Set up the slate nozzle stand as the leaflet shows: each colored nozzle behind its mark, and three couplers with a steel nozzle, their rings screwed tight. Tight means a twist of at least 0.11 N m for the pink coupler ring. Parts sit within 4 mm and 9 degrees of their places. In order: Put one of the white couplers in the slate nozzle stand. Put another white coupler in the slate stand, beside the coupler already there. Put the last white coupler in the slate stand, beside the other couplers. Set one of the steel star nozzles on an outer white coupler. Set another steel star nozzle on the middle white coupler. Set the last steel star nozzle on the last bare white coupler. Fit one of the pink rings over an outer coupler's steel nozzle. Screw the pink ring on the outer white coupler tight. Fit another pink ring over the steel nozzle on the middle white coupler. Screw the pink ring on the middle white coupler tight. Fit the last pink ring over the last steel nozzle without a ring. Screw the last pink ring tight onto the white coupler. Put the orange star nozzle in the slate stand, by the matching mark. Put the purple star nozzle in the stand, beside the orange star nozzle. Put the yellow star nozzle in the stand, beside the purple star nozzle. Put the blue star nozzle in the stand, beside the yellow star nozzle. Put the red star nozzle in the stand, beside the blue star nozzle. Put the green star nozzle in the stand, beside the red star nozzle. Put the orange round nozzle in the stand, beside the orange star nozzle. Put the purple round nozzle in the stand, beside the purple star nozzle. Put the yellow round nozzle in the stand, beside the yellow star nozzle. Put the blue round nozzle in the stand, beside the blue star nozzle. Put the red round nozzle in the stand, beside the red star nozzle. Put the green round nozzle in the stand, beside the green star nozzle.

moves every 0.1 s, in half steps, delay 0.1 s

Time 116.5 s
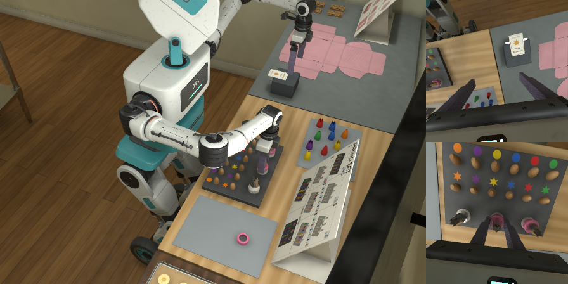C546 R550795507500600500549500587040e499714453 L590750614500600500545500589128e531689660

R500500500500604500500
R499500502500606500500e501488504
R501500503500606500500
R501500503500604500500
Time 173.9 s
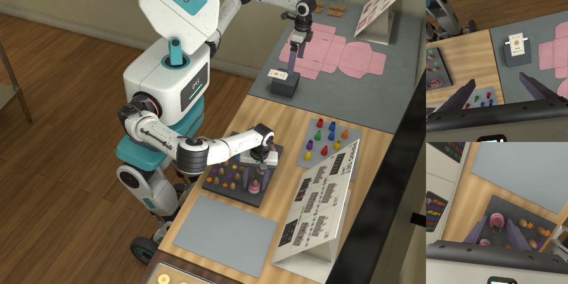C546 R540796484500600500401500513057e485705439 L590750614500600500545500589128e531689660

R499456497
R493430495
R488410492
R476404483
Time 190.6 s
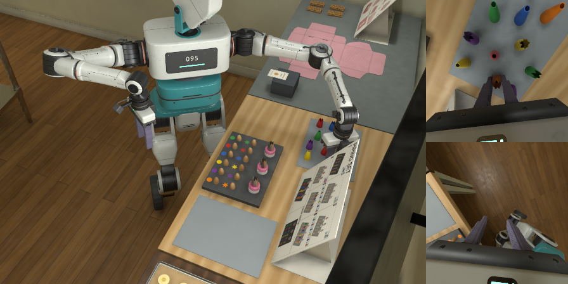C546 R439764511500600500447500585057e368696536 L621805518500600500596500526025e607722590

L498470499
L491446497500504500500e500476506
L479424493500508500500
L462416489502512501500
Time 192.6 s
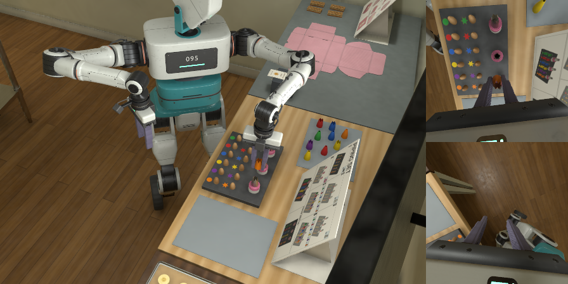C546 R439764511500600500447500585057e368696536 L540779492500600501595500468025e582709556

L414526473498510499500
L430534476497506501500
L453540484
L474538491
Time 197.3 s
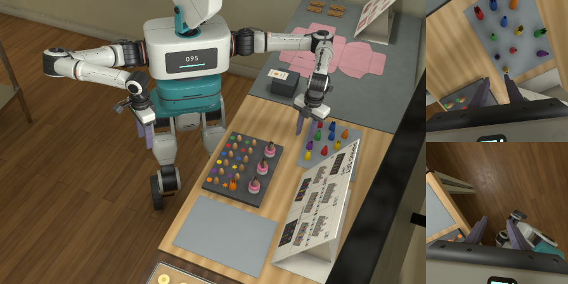C546 R439764511500600500447500585057e368696536 L594781535499600500574500432042e611717607

L555538538501502498500
L533542522
L516534508
L507522505
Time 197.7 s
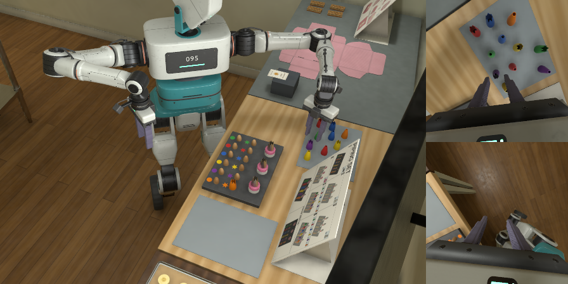C546 R439764511500600500447500585057e368696536 L604789543500600500572500431042e611721617

L502512501
hold
hold
hold
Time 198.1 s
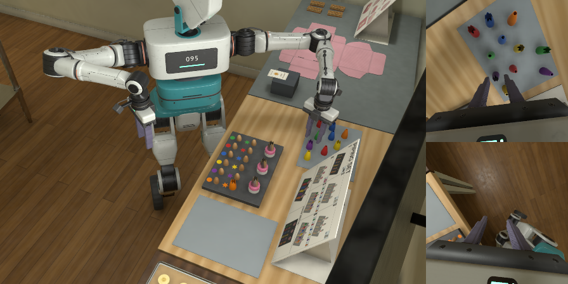C546 R439764511500600500447500585057e368696536 L605791543500600500573500431042e611721617

L496520501
L493542502
L495554502
L497552501
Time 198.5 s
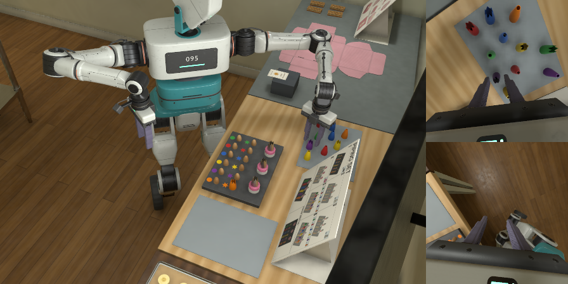C546 R439764511500600500447500585057e368696536 L604797543500600500573500431042e611722617

L498538499
L498522499
L500508500
hold
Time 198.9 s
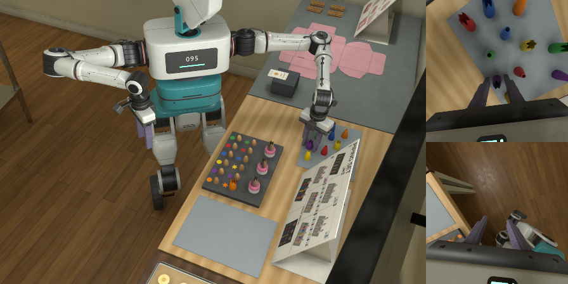C546 R439764511500600500447500585057e368696536 L603805543500600500573500431042e611723616

hold
L500500500500500500460
L500500500500500500460
L500500500500500500460
hold
L500500500500500500463
hold
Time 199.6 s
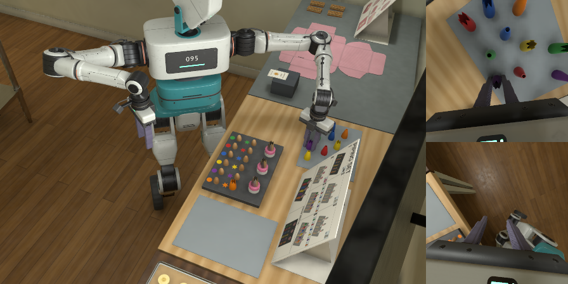C546 R439764511500600500447500585057e368696536 L603805543500600500573500431027e611723616

L500490500
L500472500e499492504
L492448497500498500500e497488501
L482426492500496500500e497484497
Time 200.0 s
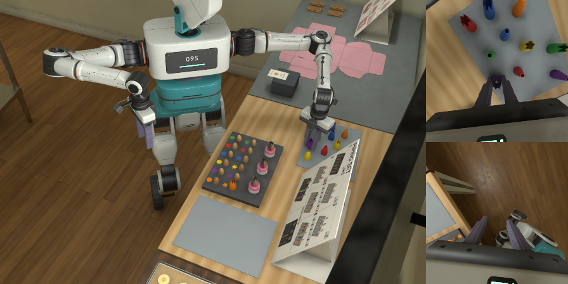C546 R439764511500600500447500585057e368696536 L604802543500600500573500431025e611723617

L469418481500492500500
L451424470502490501500
L435442463502490501500
L424460457500490500500
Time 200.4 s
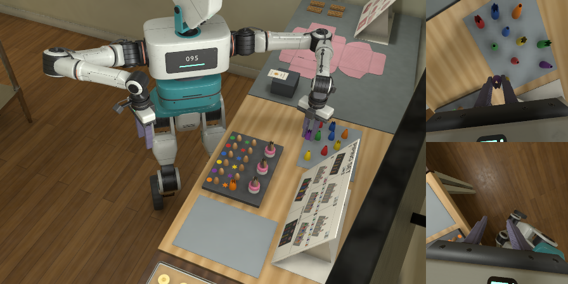C546 R439764511500600500447500585057e368696536 L596785539500600500576500435025e611719612

L417476452500490500500
L414490449499490502500e483476426
L414498449499488502500e477476424
L414500449499488502500e472482423
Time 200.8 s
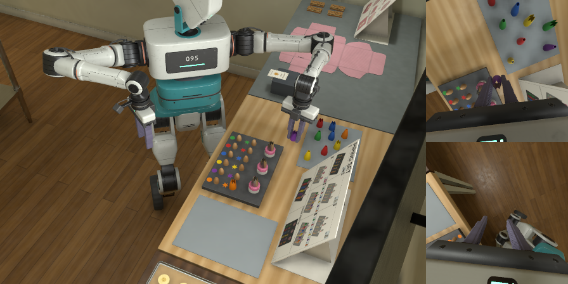C546 R439764511500600500447500585057e368696536 L578779529501600500581500442025e608714597

L413500451499490502500e467488423
L414500449497490501500e461486423
L412500448497490501500
L413500451500488500500
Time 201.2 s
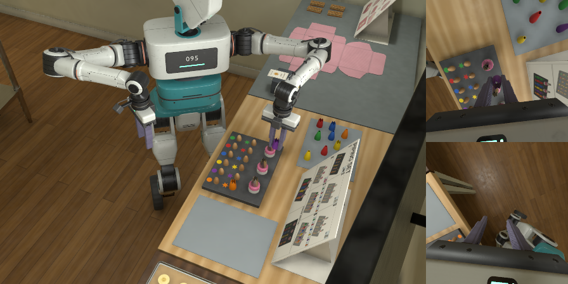C546 R439764511500600500447500585057e368696536 L559779517500600500586500449025e601710579

L414502449500488500500
L414506449497490501500
L417512452497492501500e442500442
L426524457e439502445
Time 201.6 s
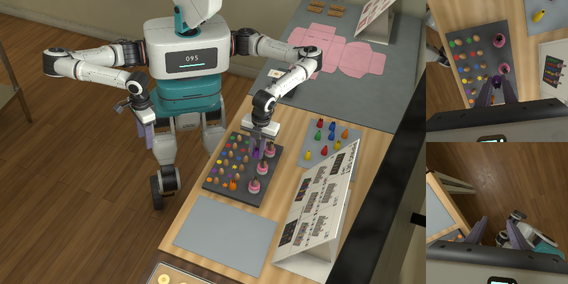C546 R439764511500600500447500585057e368696536 L539779506500600501590500457025e588709562

L442534465500498500500
L462540476497498501500
L479540486
L491532495
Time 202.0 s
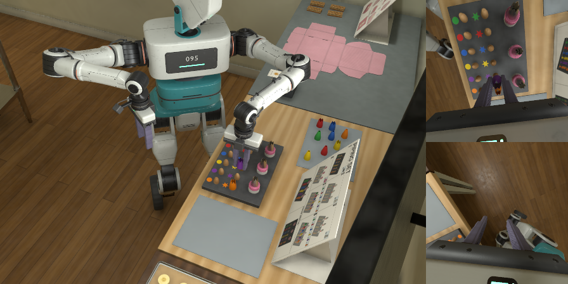C546 R438764511500600500447500585057e368696536 L526786498500600501591500459025e577711552

L496522499500500500500
L498512499
L500506500
hold
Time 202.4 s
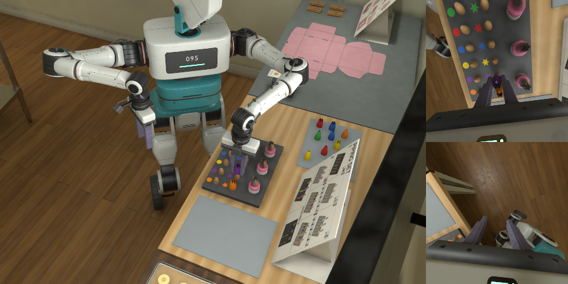C546 R439764511500600500447500585057e368696536 L525792497500600500591500459025e576714551

hold
hold
L500516500
L502532501
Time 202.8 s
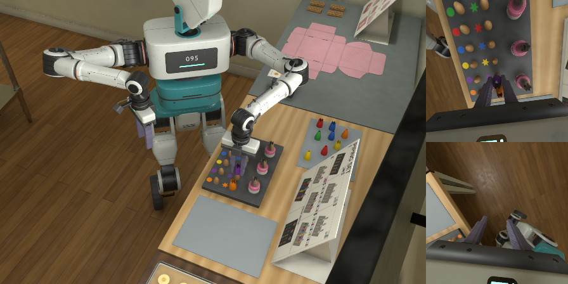C546 R439764511500600500447500585057e368696536 L525792497500600500591500459025e576714551

L502534501
L500528500
L499522502
L500516500e498498499
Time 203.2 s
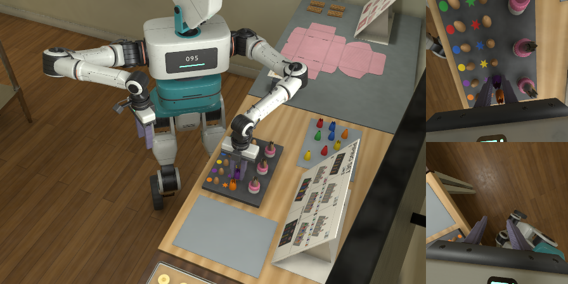C546 R439764511500600500447500585057e368696536 L525799498500600500591500459025e576718551

Le498496499
hold
hold
L500502500500500500517
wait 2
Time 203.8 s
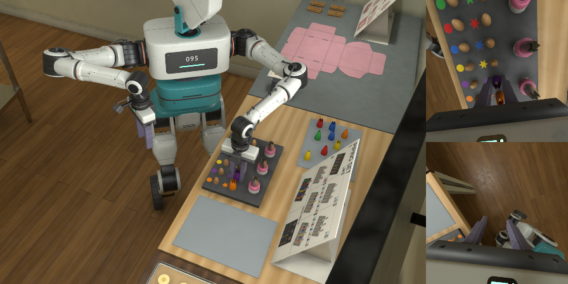C546 R439764511500600500447500585057e368696536 L525801498500600500591500459025e576718551

hold
hold
hold
L500490500
L502472501
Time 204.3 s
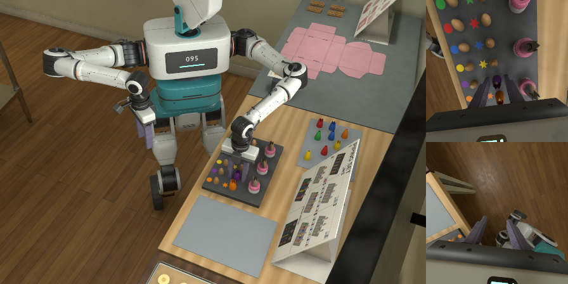C546 R439764511500600500447500585057e368696536 L525801498500600500591500459042e576718551

L509446503
L520424509
L541420516500502500500
L563436526500504500500e546466544
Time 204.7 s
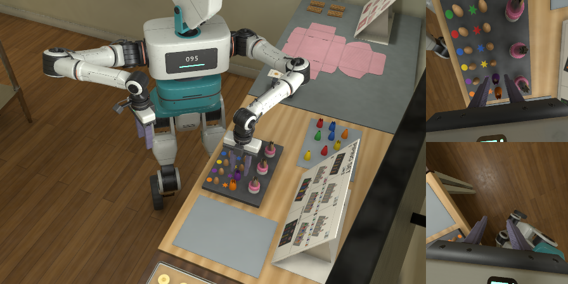C546 R439764511500600500447500585057e368696536 L527790499500600500591500459042e578713553

L581460534502506501500
L591482538502508501500
L594496539502508501500
L594500539501508498500
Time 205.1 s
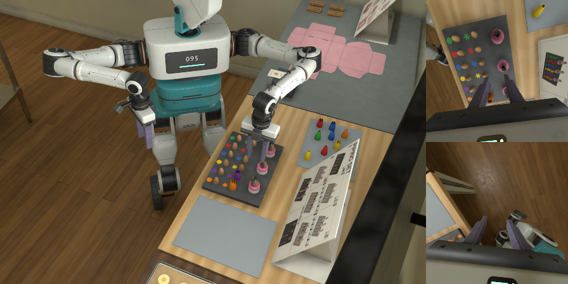C546 R439764511500600500447500585057e368696536 L541780505499600500590500456042e591709565

L594500539501508498500e547504567
L594500539501506498500e540502567
L594500539500506500500e536508567
L594500539502508501500e532510568
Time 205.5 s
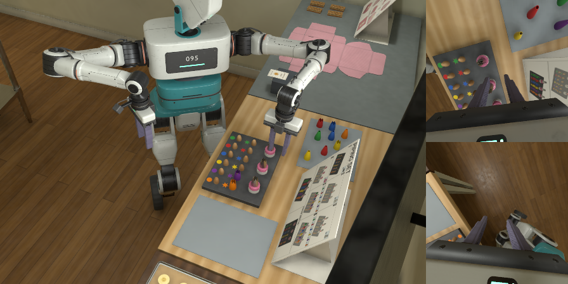C546 R439764511500600500447500585057e368696536 L565780514500600499587500450042e602711580

L594500539503508499500
L594500541501508498500
L594500539501508498500
L594502539501508498500
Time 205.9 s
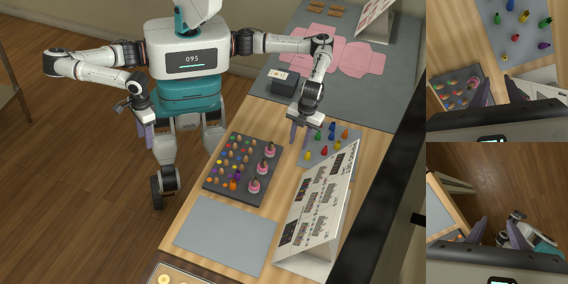C546 R439764511500600500447500585057e368696536 L586780523499600500583500445042e608714595

L594502539501508498500
L594500539500506500500
L594502539500506500500
L594506539501506498500
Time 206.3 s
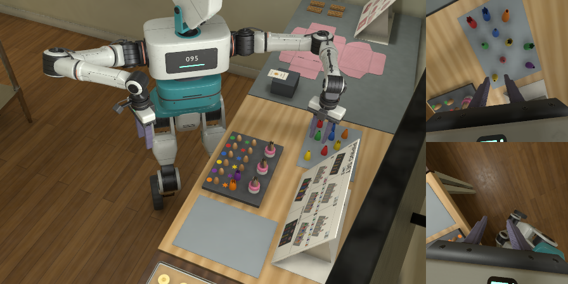C546 R439764511500600500447500585057e368696536 L608780532499600500580500440042e611717607

L591514538501506498500
L584528533e499500521
L566538525e502504513
L539540516e500506506
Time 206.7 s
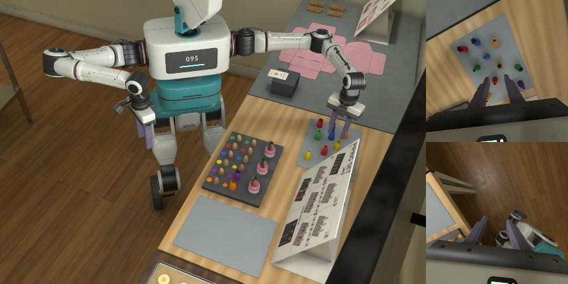C546 R439764511500600500447500585057e368696536 L628783541499600500577501437042e611719613

L518536508e501506504
L506522500
L502512501
L500504500
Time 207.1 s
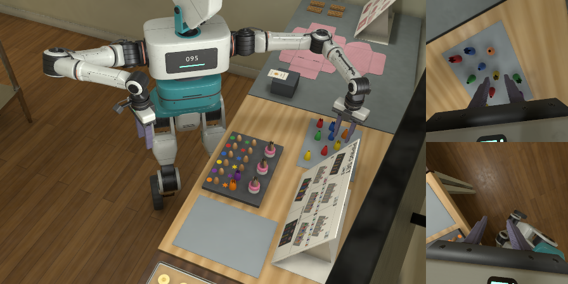C546 R439764511500600500447500585057e368696536 L633790543500600500577500437042e611720614

hold
hold
L497522501
L496544501
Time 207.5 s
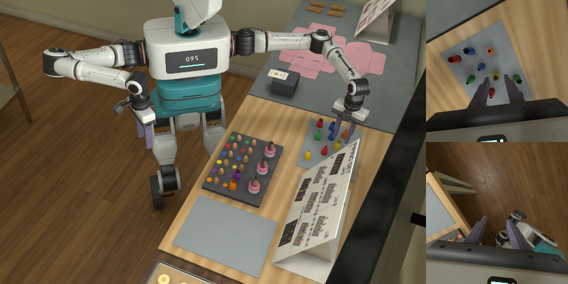C546 R439764511500600500447500585057e368696536 L633792543500600500577500437042e611720614

L497552501
L498550499
L498538499
L500522500
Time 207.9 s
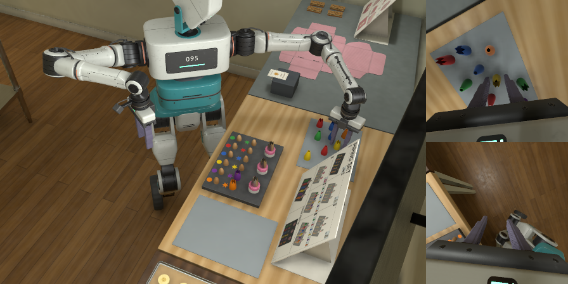C546 R439764511500600500447500585057e368696536 L633803543500600500578500437042e611722614

L500508500
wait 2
L500500500500500500460
L500500500500500500460
L500500500500500500460
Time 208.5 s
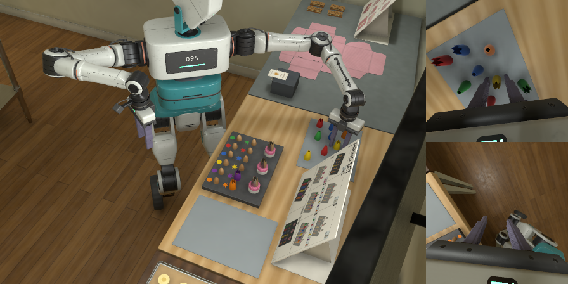C546 R439764511500600500447500585057e368696536 L633805543500600500577500437042e611723613

hold
L500500500500500500472
hold
L500490500
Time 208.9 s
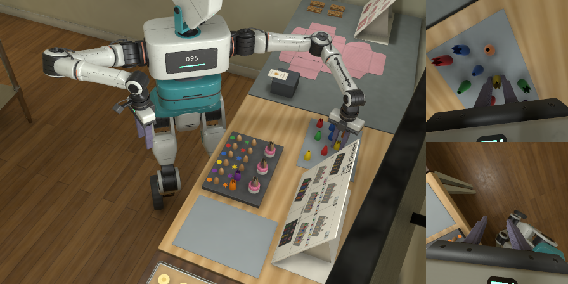C546 R439764511500600500447500585057e368696536 L633805543500600500577500437025e611723613

L498470499
L491446497
L479422493500498500500
L462414487500494500500
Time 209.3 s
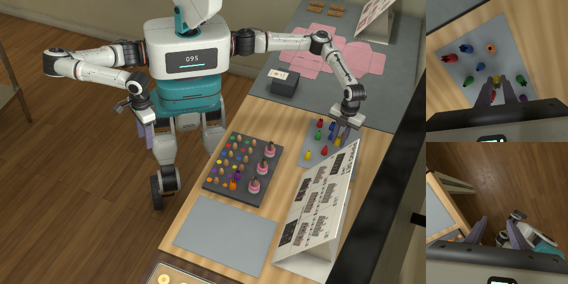C546 R439764511500600500447500585057e368696536 L631796542500600500578500437025e611722615

L441424482502492501500
L422444475502492501500
L410464471502492501500e498484476
L403480469501494503500e497482472
